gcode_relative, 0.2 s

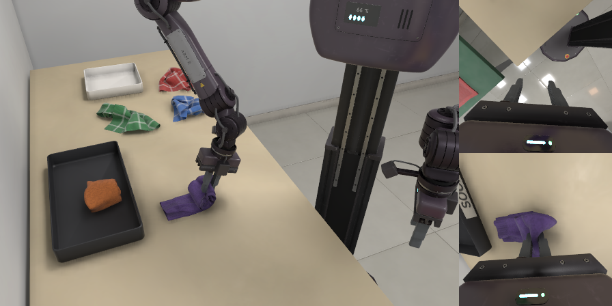R 181 -359 47, 23 -25 -94, -63 70 -34, 12. L 269 168 181, 0 1 -100, -100 0 0, 52. Base. Camera 942 28 803, -74 -31 -60, -39 92 0

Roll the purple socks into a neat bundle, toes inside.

T1 G91 G1 X5.2 Y-5.1 Z7.3 A4.5 B4.3 C0.5 S9.3
